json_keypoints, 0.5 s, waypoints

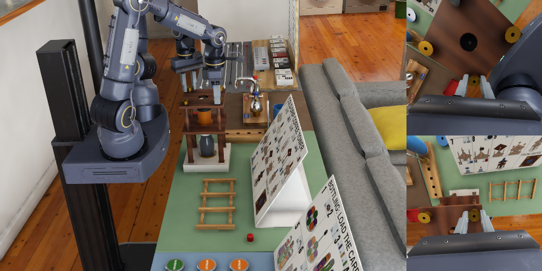R 366 30 286, 0 0 -100, 0 -100 0, 27. L 255 150 285, 0 0 -100, -87 -50 0, 27. Base. Camera 474 -1479 933, -10 88 -46, 99 7 -7
{"right": {"points": [366.2, 30.2, 406.4, 366.4, 53.9, 286.5, 366.4, 6.8, 286.4]}, "left": {"points": [254.3, 149.5, 405.2, 234.3, 138.0, 285.2, 274.8, 161.3, 285.3]}, "base": [0.0, 0.0, 0.000]}

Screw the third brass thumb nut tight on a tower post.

{"right": {"points": [366.2, 30.8, 405.8, 384.0, 38.0, 285.8, 348.8, 23.1, 285.7]}, "left": {"points": [254.4, 150.2, 404.6, 239.2, 161.8, 284.6, 269.8, 138.7, 284.7]}, "base": [0.0, 0.2, 0.000]}
